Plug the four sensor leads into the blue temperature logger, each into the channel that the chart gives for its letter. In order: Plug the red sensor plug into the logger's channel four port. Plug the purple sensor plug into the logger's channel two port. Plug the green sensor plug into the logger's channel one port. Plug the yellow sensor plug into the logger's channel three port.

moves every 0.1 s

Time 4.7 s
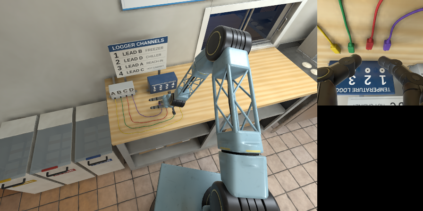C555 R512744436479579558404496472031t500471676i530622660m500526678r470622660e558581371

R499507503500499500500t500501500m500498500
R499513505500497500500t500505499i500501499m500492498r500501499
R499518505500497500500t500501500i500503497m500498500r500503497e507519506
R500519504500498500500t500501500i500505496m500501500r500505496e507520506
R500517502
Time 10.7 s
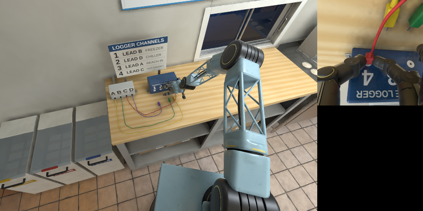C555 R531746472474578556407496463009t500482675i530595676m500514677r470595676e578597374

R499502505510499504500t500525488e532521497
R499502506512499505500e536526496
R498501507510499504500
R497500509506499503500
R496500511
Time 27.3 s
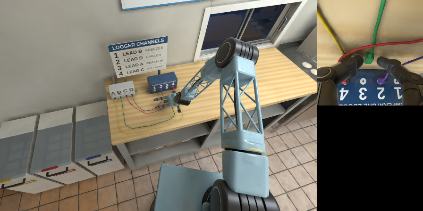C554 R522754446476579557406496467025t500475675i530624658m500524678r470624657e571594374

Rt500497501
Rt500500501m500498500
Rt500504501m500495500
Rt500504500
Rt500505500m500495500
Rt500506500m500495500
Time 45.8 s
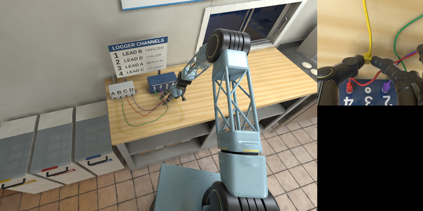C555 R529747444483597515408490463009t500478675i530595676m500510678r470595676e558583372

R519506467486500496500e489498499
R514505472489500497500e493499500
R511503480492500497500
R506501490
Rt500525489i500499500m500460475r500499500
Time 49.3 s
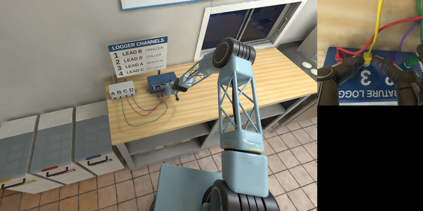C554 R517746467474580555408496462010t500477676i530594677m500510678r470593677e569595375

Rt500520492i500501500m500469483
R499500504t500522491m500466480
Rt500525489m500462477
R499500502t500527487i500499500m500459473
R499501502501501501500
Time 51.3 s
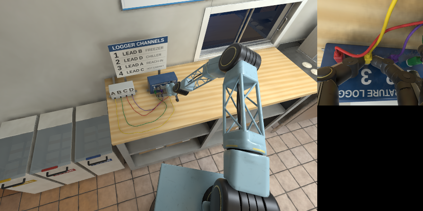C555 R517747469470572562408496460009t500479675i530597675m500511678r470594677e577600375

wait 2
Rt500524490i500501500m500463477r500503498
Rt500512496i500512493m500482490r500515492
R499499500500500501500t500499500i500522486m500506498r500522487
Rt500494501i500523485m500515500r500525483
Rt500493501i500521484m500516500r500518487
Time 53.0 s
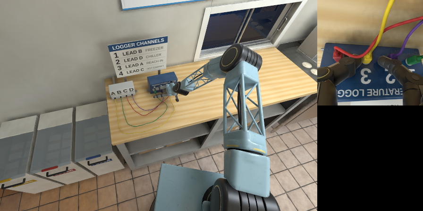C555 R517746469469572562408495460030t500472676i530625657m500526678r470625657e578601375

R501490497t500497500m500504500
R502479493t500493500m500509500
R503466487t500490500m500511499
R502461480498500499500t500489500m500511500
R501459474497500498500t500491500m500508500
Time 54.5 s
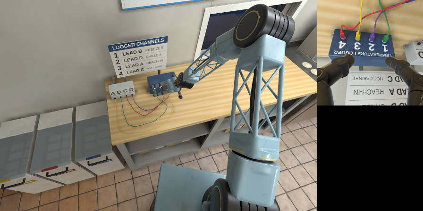C555 R517714446472579555408495460059t500458676i530625657m500540678r470625657e573561360

hold
hold
hold
hold
hold
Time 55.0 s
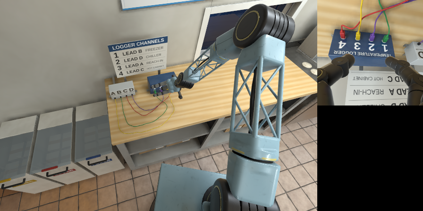C555 R517714446472579555408495460059t500458676i530625657m500540678r470625657e573561360

done
